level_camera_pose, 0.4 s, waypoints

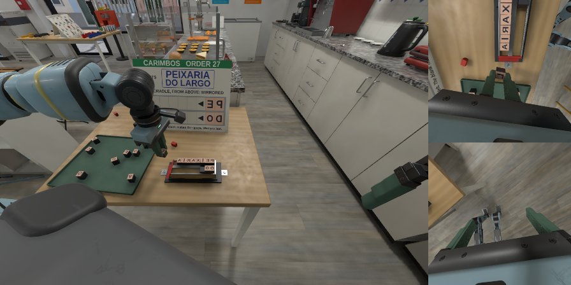R 308 229 71, 0 100 0, 91 0 -41, 110. L -173 351 312, 0 100 1, -22 1 -97, 19. Base. Camera 444, 0 71 70, 100 0 0
R577557268500600500591500459110 L457588328500600501478501403019 B500500500

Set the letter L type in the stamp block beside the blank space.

L480588319500600501496501400012
